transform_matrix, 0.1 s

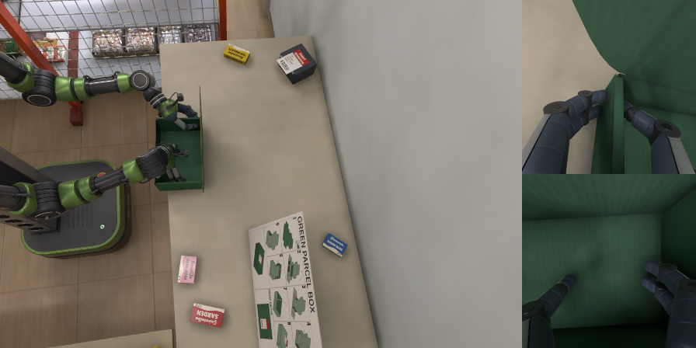R 615 -62 821, 27 -4 -96, -3 -100 3, 89, tips 0 -53 146, 12 55 146, -12 51 146. L 686 102 848, 74 -21 -64, -6 -97 25, 9, tips 0 14 143, 12 -10 144, -12 -14 145. Base. Camera 749 -535 2103, 12 30 -95, 99 -14 8
right matrix: 0.963 -0.033 0.268 0.615 -0.024 -0.999 -0.037 -0.062 0.268 0.029 -0.963 0.821; gripper: 0.089; thumb: 0.000 -0.053 0.146; index: 0.012 0.055 0.146; middle: -0.012 0.051 0.146
left matrix: 0.667 -0.061 0.742 0.686 0.145 -0.967 -0.210 0.102 0.730 0.248 -0.636 0.848; gripper: 0.009; thumb: 0.000 0.014 0.143; index: 0.012 -0.010 0.144; middle: -0.012 -0.014 0.145
base: 0.000 0.000 0.000

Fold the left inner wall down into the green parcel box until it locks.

right matrix: 0.965 -0.034 0.259 0.613 -0.023 -0.999 -0.043 -0.063 0.260 0.035 -0.965 0.812; gripper: 0.093; thumb: 0.000 -0.055 0.145; index: 0.012 0.054 0.146; middle: -0.012 0.055 0.147
left matrix: 0.673 -0.058 0.737 0.688 0.290 -0.896 -0.335 0.106 0.680 0.439 -0.587 0.851; gripper: 0.000; thumb: 0.000 -0.003 0.135; index: 0.012 -0.003 0.141; middle: -0.012 0.003 0.137
